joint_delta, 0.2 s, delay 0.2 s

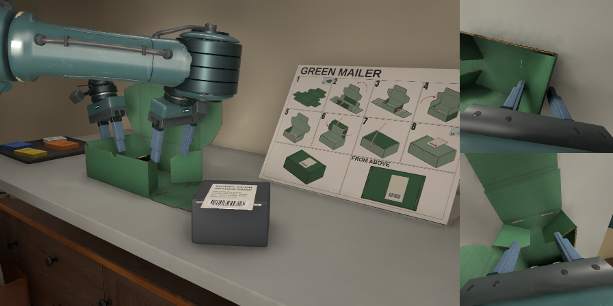R joints 82 41 -84 97 93 -78 -33, 483 -121 944, 1 28 -96, -100 3 0, 69. L joints 87 35 -95 93 96 -71 55, 483 87 922, -1 -27 -96, 3 96 -27, 46. Torso joints 397. Base. Camera -121 -818 1159, 73 64 -23, 66 -75 0

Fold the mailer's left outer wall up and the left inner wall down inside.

R494496493496493502499501 L507429438466427442557481 T499 B500500500
